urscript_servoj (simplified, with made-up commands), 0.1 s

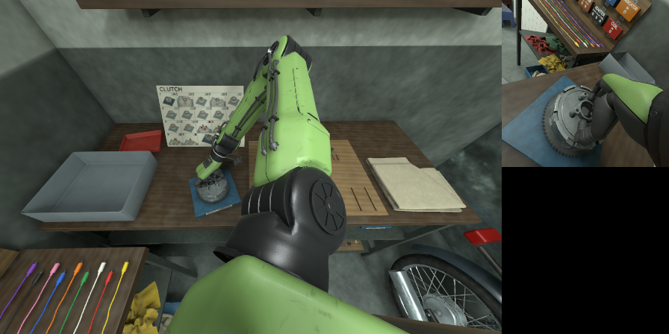R joints -54 109 108 12 67, 382 -343 65, 0 0 -100, 63 78 0, 28, tips 17 17 107, 16 76 108, 6 43 74, -10 41 65. Torso joints 760. Base. Head -66 52. Camera 80 -68 658, 25 -56 -79, -91 -41 0
servoj([-0.9373, 1.9093, 1.8873, 0.2012, 1.1772])
rq_move(181)
set_thumb([0.017, 0.017, 0.107])
set_index([0.016, 0.076, 0.108])
set_middle([0.006, 0.043, 0.074])
set_ring([-0.010, 0.041, 0.065])
set_torso([0.760])
set_base([0.000, 0.000, 0.0000])
set_head([-1.1526, 0.9089])

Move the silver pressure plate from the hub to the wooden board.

servoj([-0.9380, 1.9121, 1.8847, 0.2031, 1.1807])
set_index([0.016, 0.077, 0.108])
set_middle([0.005, 0.043, 0.074])
set_ring([-0.010, 0.041, 0.066])
set_torso([0.759])
set_base([0.000, 0.000, -0.0001])
